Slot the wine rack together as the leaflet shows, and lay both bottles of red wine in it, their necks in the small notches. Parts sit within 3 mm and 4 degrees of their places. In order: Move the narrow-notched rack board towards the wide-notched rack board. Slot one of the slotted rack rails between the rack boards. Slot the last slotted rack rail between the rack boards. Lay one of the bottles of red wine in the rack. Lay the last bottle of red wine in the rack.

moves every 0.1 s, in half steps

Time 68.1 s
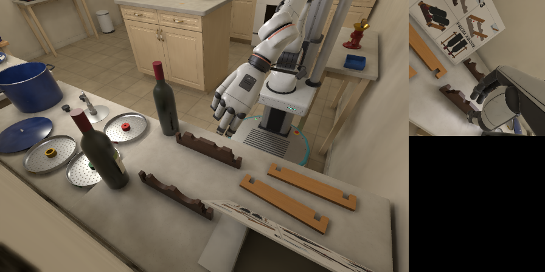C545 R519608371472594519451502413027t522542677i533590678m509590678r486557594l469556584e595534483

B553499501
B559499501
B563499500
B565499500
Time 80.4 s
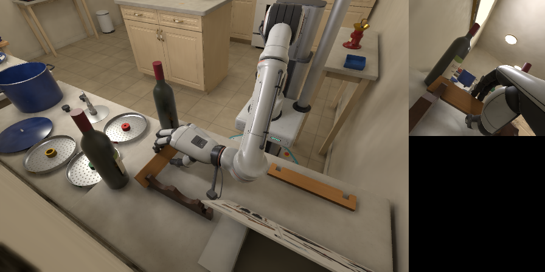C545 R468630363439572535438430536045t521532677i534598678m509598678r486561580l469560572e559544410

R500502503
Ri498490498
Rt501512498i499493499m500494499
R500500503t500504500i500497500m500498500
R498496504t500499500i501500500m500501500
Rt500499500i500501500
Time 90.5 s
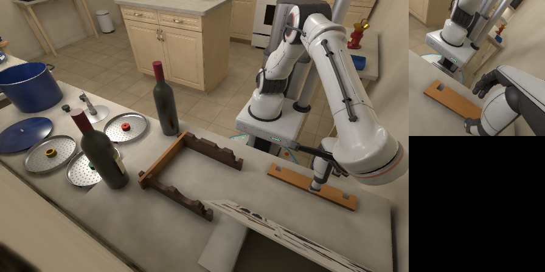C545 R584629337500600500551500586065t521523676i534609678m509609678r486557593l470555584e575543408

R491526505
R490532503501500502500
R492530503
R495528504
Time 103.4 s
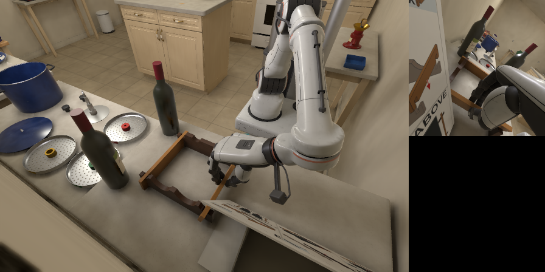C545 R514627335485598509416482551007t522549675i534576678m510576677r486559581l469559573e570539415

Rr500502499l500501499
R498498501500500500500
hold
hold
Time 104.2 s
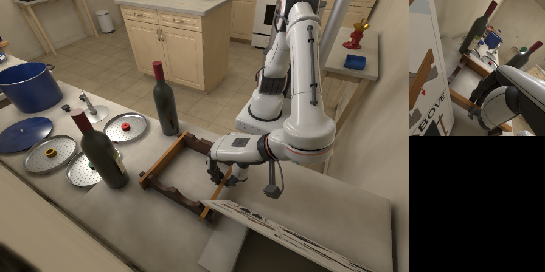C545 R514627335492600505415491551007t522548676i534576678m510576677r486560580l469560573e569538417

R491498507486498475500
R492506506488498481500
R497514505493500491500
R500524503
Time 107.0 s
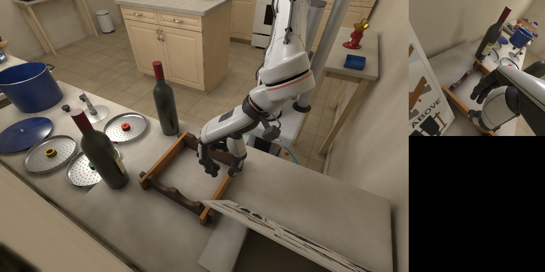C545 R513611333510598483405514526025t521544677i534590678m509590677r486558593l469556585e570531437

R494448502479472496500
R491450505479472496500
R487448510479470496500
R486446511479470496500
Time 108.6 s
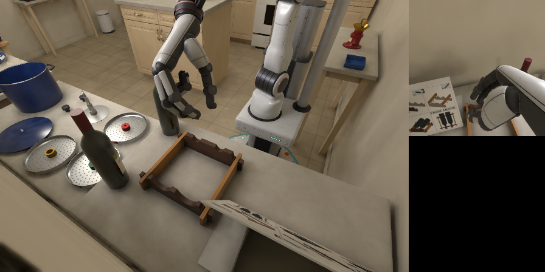C545 R500565344545579457418517445025t521544677i534590678m509590677r486558593l469556585e576528458

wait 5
R501500502
hold
hold
hold
B499498500
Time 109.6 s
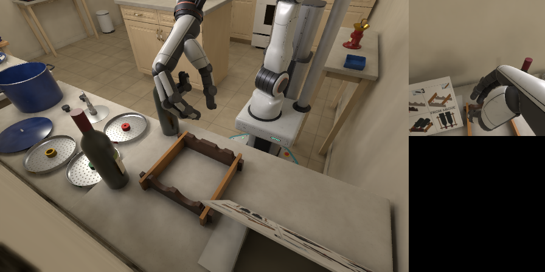C545 R500566343545578457418517445025t521544677i534590678m509590677r486558593l469556585e576528458

B498491500
B496482500
B493472500
B491462500
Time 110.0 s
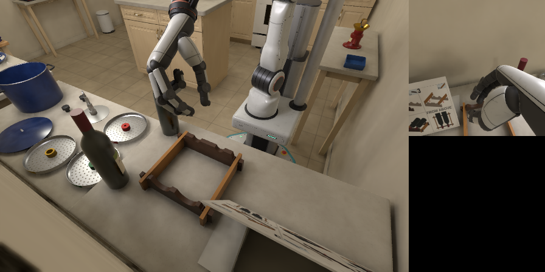C545 R495566348545579457418517445025t521544677i534590678m509590677r486558593l469556585e571528463

R498498504 B489455500
B487448500
B486442500
B486439500
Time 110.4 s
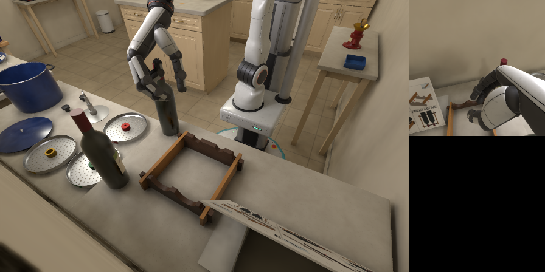C545 R481566362545579457418517445025t521544677i534590678m509590677r486558593l469556585e555528479

B485436500
B484434500
B484434500
B484435500
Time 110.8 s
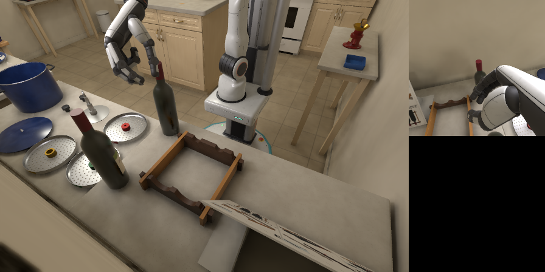C545 R458566385545578457418517445025t521544677i534590678m509590677r486558593l469556585e534528500

B485437500
B486442500
B488448500
B489455500
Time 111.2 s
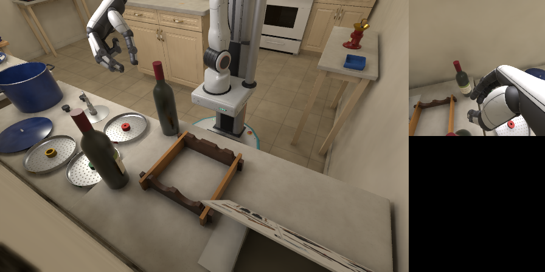C545 R439566404545578457418517445025t521544677i534590678m509590677r486558593l469556585e515528518

B491463500
B493471500
B495480500
B497490500
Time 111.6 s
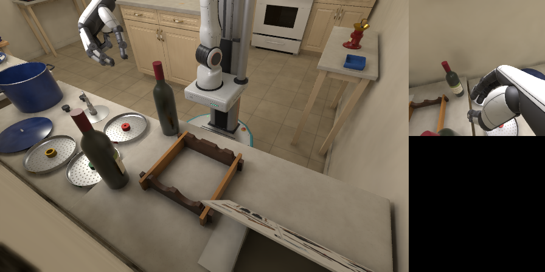C545 R429566413545578457418517445025t521544677i534590678m509590677r486558593l469556585e505528528

hold
hold
hold
hold
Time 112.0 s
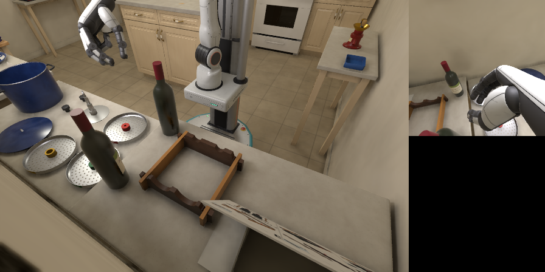C545 R429566413545578457418517445025t521544677i534590678m509590677r486558593l469556585e505528528

R500496503t500499500i500501500
R501476502t500493500i500507500m500506500
R501452502t500488500i500512500m500512500
R498426504500498500500t500484500i500515501m500516501
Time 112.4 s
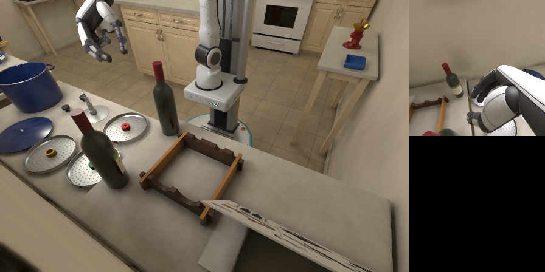C545 R429561414545578457418517446039t521537677i534597678m509596677r486558593l469556585e505528528

R498420507497494500500t500483500i500516501m500517501
R494466512490484497500t500483500i500517500m500516500
R491526517484474495500t500484500i500516500m500515500
R490572520479470493500
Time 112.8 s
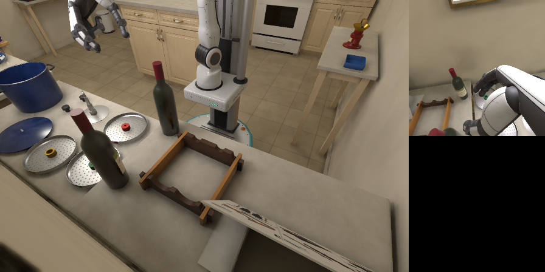C545 R428554416550575458425514436082t521515677i534619678m509618678r486558593l469556585e501528526

R497594522478470494500i500504500
R508606519479472496500
R517606515482472496500
R531600507486476495500
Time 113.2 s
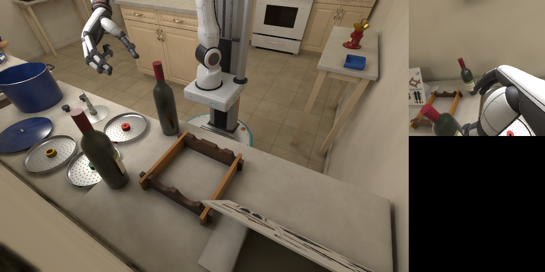C545 R430575420562567459441504419092t521510677i534623678m509623678r486558594l469556585e498528525

R544594498489480496500
R559586487493488498500
R565578480496494498500
R564566475
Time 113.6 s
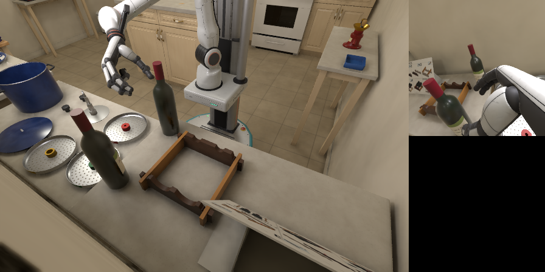C545 R442594417568563461450500413092t521510677i534623678m509623678r486558594l469556585e498528524

R557556473
R542538480
R526522487
R511506494
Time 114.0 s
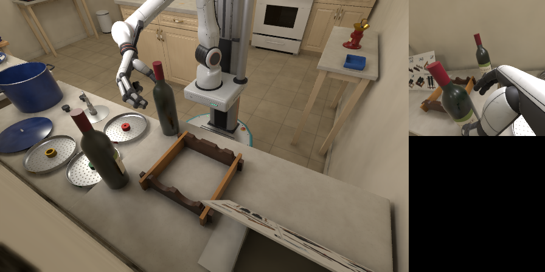C545 R451603413568563461450500413092t521510677i534623678m509623678r486558594l469556585e500528524

R503500500
hold
hold
R513512495
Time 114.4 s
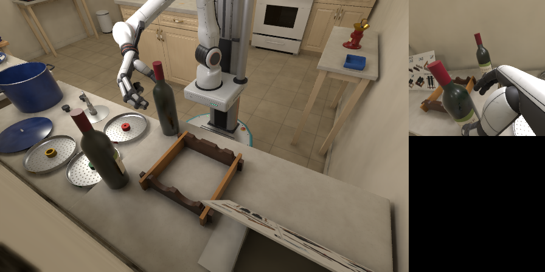C545 R452603412568563461450500413092t521510677i534623678m509623678r486558594l469556585e500528525

R527526489498500501500
R536532484
R536532484
R532528485
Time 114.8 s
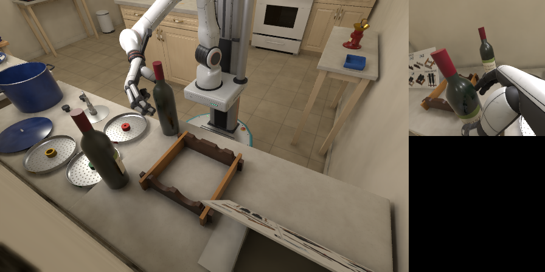C545 R458609410567563461450500413092t521510677i534623678m509623678r486558594l469556585e501528524

R526522487
R515512493
hold
hold
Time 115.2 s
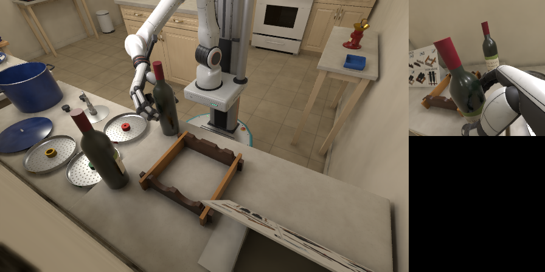C545 R462613407567563461450500413092t521510677i534623678m509623678r486558594l469556585e501528524

Rt500503500i500499500m500497500
Rt500509500i500493500m500491500
Rt500512500i500489500m500488500
Rt500511500i500489500m500488500
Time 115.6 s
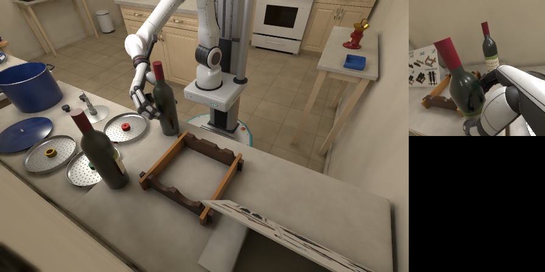C545 R462613407567563461450500414072t521520677i534614678m509612678r486558594l469556585e501528524

Rt500510500i500488500m500487500
Rt500509500i500501500m500500499
Rt501504499i500498499m499497498l501500499
Rt501518497i499491498m499491497r500500496l501500497
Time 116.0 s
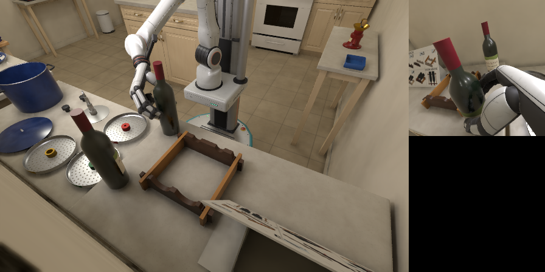C545 R462613407567563461450500413067t521523677i534613678m509611678r486558593l470556584e501528524

Rt502528494i498483497m499483496l501501496
Rt502532493i498482497m500483495r500500496l501501496
Rt502533493i499481498m500481496r500500496l501501496
Rr500501496
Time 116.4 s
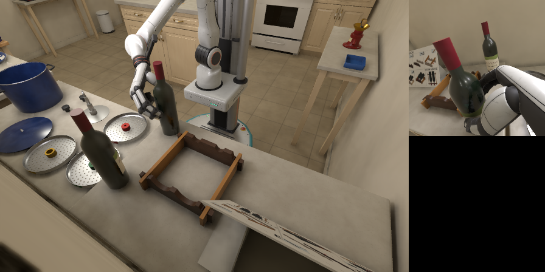C545 R462613407567563461450500414065t521524677i534611678m509609678r486558587l470557579e501528524

Rr500501496l500501497
Rt502534492i498482497m499482495r500501496l500501497
hold
R501494502r500501496l500501497
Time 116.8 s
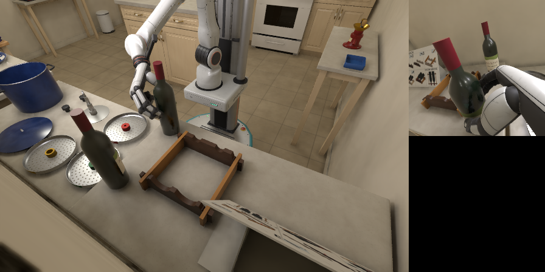C545 R462613407567563461450500413065t521524676i534611678m509608678r486558583l469558575e501528524

R500472500
R502448496500498503500
R506436482494492512500t506534493r499502498l500500499
R509440470493484523500
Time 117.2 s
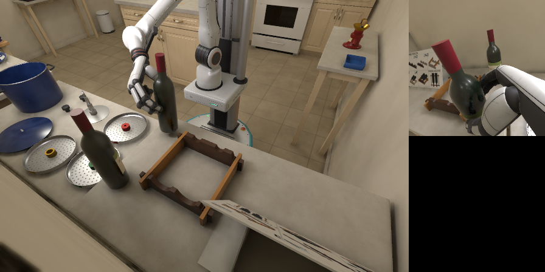C545 R463605404564567463454495411065t517523676i533610678m508608678r486560580l469559573e503528526

R510454461492478529500t508535493
R511466459492478529500
R512478457491478527500
R514480456489478529500
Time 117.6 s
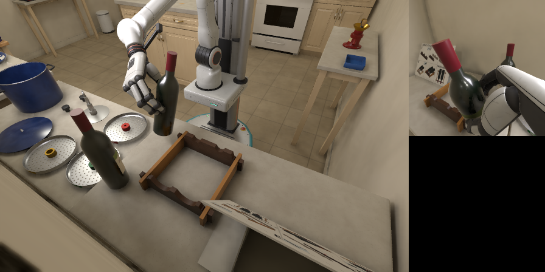C545 R466601395554579470473483405065t519523677i533610678m508608678r485561579l469559573e500528523

R514484456489480531500
R515484458489480529500t507535492m500483495
R512486457489480529500
R512488457489480529500
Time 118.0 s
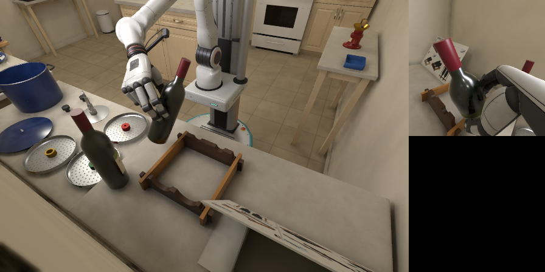C545 R468600385539588472494473404065t521523677i533610678m509607678r485561579l469559573e498529517

R514490459491478530500
R514490459491478530500
R514490459489480529500
R512492460489480529500
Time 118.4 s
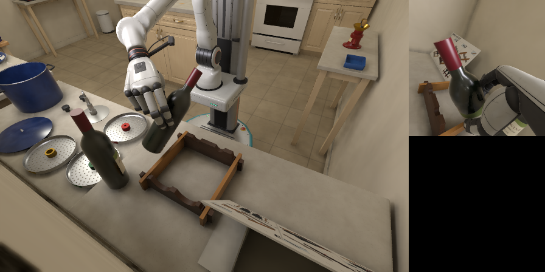C545 R470600375523593472517468407065t522523677i534610678m509607678r485561579l469559573e495530511

R513492462491478530500
R513492462491478530500
R512494463489480529500
R510496464489480529500
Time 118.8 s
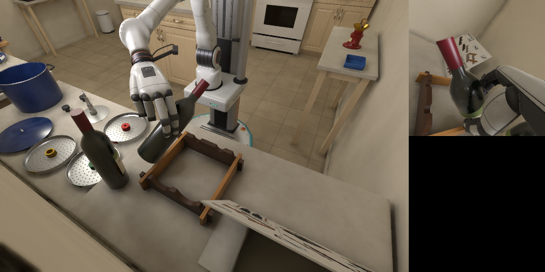C545 R472602365507595469539469413065t523523677i534610678m509607678r485561579l469559573e494532505

R510498464491478530500t501536492m500485496
R511496466491478530500
R511500469489478529500
R509502470489478529500
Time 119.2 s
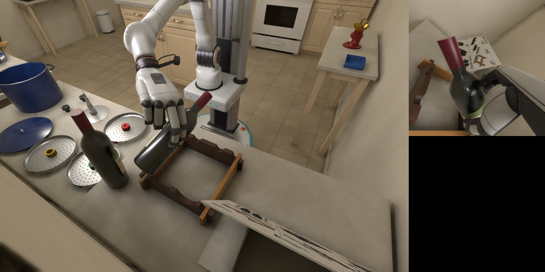C545 R474604357491593463560476424065t524523677i534610678m509607678r485561579l469559573e493534499

R509506470491478530500
R509506473491480530500
R509512475491478530500
R506516478489478529500t499536492
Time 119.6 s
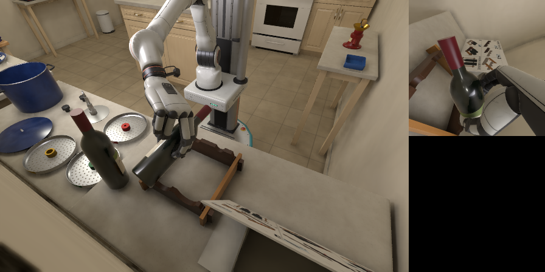C545 R475607349477586455576487436065t524523677i534610678m509607678r485561579l469559573e494536494

R506526482491478527500
R506530488493480526500
R503530495493486521500
R501524502494490515500
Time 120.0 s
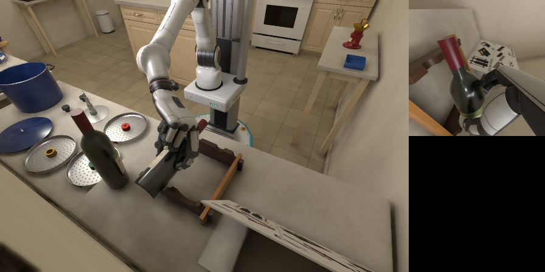C545 R475615345468579447585499447064t523523677i534610678m510607678r485561579l469559573e494537491

R501508504
R501496504
R498490504500500500500t498535492
hold
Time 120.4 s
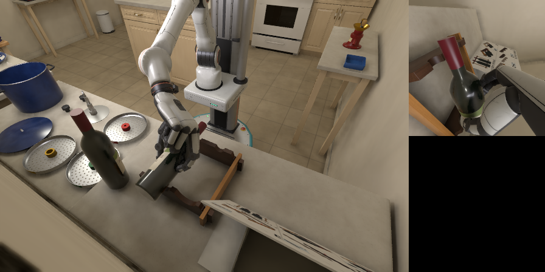C545 R475617346468578446586500449065t523523677i534610678m510607678r485561579l469559573e494537490

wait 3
R501490504
R501488504
Rt497535492
R499488506498500501500
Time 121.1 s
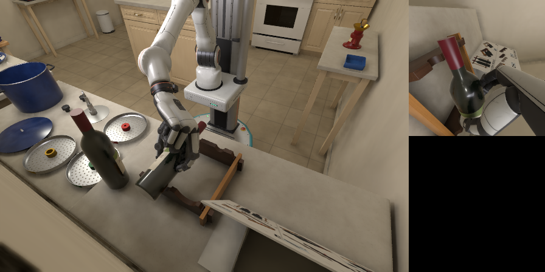C545 R475616345468578446586500449065t523523677i534610678m510607678r485561579l469559573e494537490

hold
hold
R502506509494496502500
R502520516489494506500
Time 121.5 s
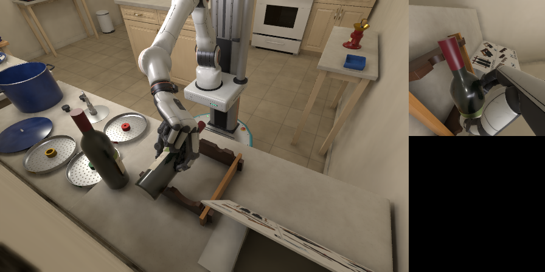C545 R475617346468577445586500450064t521523677i534610678m510607678r485561579l469559573e494537491

R500526516491496505500
R499526508t499527495i498487498m500488497
R500516503498498501500t499509499i499496500m500496499
Rt500499500i500501500m500501500
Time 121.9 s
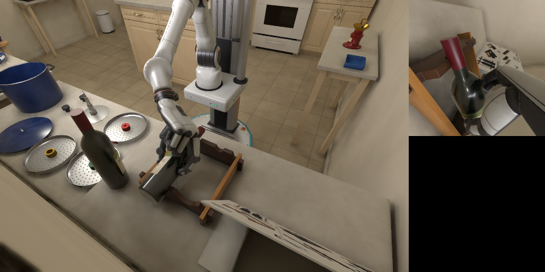C545 R475624347467574441587500452065t522523677i534611678m510608679r485561579l469559573e494537491

Rt499499500i500501500
R499498506t499498500i500501500m500502500
Rt499498500i500502500m500503500
Rt500495500i500505500m500507500r500499502l500499502
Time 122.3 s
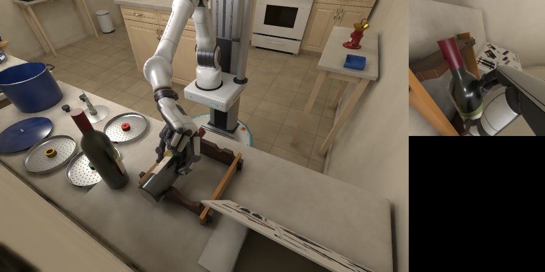C545 R475623347467573440588500452070t521520677i534613678m510610679r485561579l469559573e494537491

Rt500493500i500509500m499509500r501496504l500500504
Rt500495500i499505500r500498508l500499505
Rt500498500i499500500r500499506l502497507
Rr500500504l502498506
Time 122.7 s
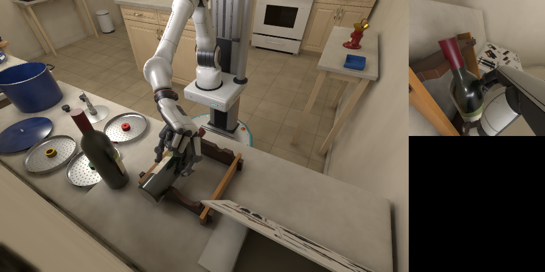C545 R475623347467573440588500452084t521514677i534619678m509619679r486558587l469557579e494537491

Rr500500503l501498504
Rr500500503l500500503
Rt500501500r500500503
Rr500500503
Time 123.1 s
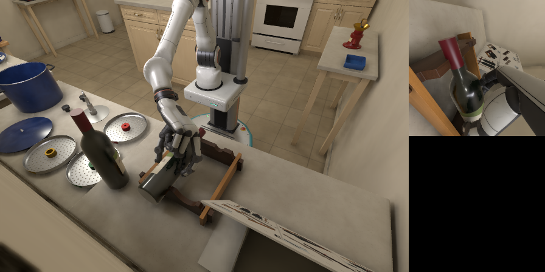C545 R475623347467573441588500452083t521514677i533618679m509619679r486557591l469556584e494537491

R501492504r500500503l501500501
R501470504
R499446506t500497500i500503500m500503500
R494428512500502497500t500495500i500505500m500505500
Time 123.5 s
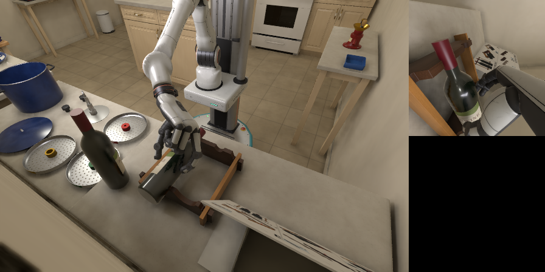C545 R475618347467573440588500452084t521514677i533619679m509619679r486557594l470556585e494536493

R487422523502504493500
R478434537505510486500
R470458549507516477500
R463476554509520470500
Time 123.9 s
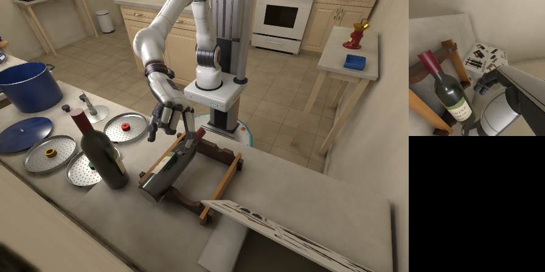C545 R471605355471578445584493446092t521510677i534623679m509623679r486557594l470556585e495533500

R459480552509522470500
R458486550509520470500
R459490548509520470500
R458492543508520471500
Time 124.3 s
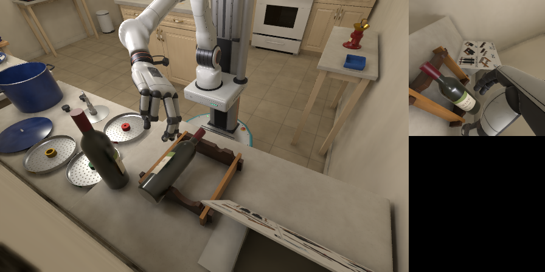C545 R463602366483587454571478433092t521510677i534623679m509623679r486557594l470556585e494532506

R458492543509520473500
R455494540511522471500
R456494534509522470500
R456496532508520471500
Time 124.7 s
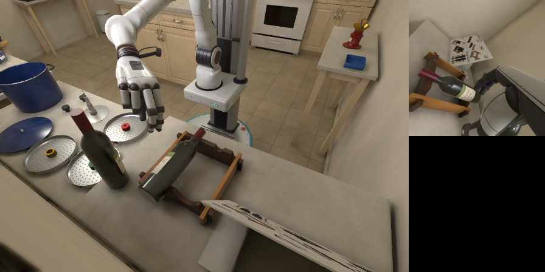C545 R455601374496592461553469421092t521510677i534623679m509623679r486557594l470556585e492531508

R455498530509520473500
R456496524509520473500
R456496522509520473500
R455496517509520473500
